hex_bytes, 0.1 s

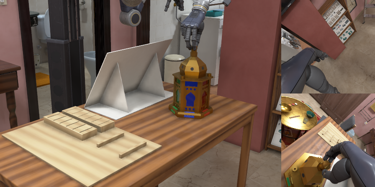R 215 274 1367, 0 100 0, -56 0 -83, 23, tips 12 28 124, 25 64 125, 6 67 125, -10 43 56, -22 42 50. L 197 199 2074, 0 100 0, -85 0 -53, 96, tips 15 12 123, 21 -106 124, 4 -106 125, -13 -107 122, -28 -104 102. Base. Camera 553, 0 33 94, 100 -1 0

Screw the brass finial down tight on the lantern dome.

7F98007F97FF800661B8A800800800800800800800800800800800800800800800800800800800800800000800800800800800800800800800800800800800800800800800800
